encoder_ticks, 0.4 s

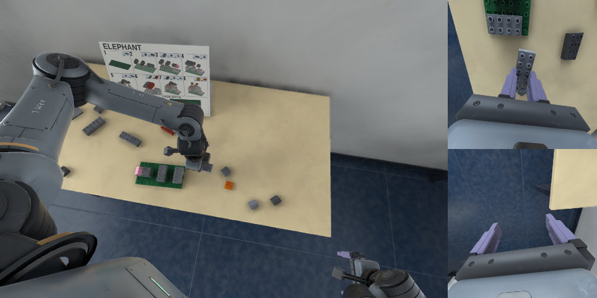R joints -15 5 7 122 20 -109 32, 329 -330 137, 0 1 -100, 84 54 0, 94. L joints 62 53 -99 113 -66 -28 79, 338 250 91, 1 0 -100, 92 40 1, 25. Torso joints 515. Base. Camera 205 34 862, 29 22 -93, 60 -80 0
1880,2099,2131,3436,2280,808,2412,94,2752,2649,922,3331,1296,1733,2943,25,515,0,0,2048

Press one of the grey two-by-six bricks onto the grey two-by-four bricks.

1881,2100,2130,3436,2279,808,2413,94,2692,2844,909,3481,1367,1678,2930,1,515,0,0,2048
